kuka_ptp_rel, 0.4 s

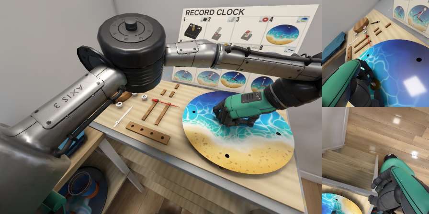R joints 127 124 -94 132 -66 91 -51, 339 -346 117, 40 82 -40, -17 -37 -92, 14, tips 15 32 125, 21 62 126, 4 62 126, -12 61 122, -28 64 109. L joints 115 -6 -104 72 95 -114 164, 491 -44 30, 0 -1 -100, -2 -100 1, 20, tips 17 -22 106, 17 -71 107, 7 -43 74, -10 -40 66, -22 -39 59. Torso joints 150. Base. Head 23 32. Camera 192 35 369, 62 33 -71, 38 -92 -10

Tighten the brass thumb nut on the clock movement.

R: PTP_REL {A1 -0.15, A2 -0.14, A3 -0.32, A4 0.03, A5 -0.24, A6 -0.27, A7 0.05}
L: PTP_REL {A1 8.74, A2 -6.03, A3 -15.01, A4 -7.54, A5 22.07, A6 7.25, A7 6.32}
L: GRIP(20.0)
SET_torso({t1 1.3})
